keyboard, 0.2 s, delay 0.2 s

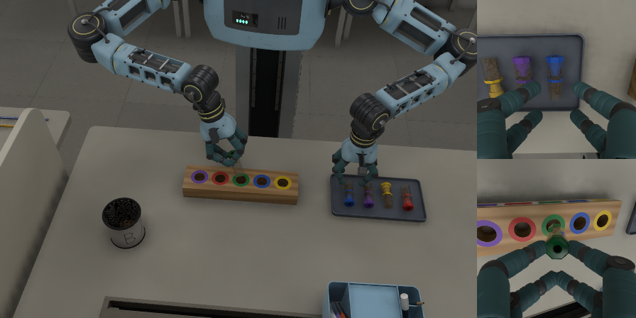R -17 919 803, 30 94 -16, 95 -32 -7, 18, tips 19 -16 130, 19 18 131, -19 5 126, -19 -5 126. L 291 972 790, 0 100 0, -99 0 12, 33, tips 19 24 131, 19 -24 131, -19 -24 131, -19 24 131. Base. Camera 1052, 0 75 66, 100 0 0

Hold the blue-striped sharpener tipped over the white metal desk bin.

R> d1 f9 s2 l1 x15 L> d1 f24 q1
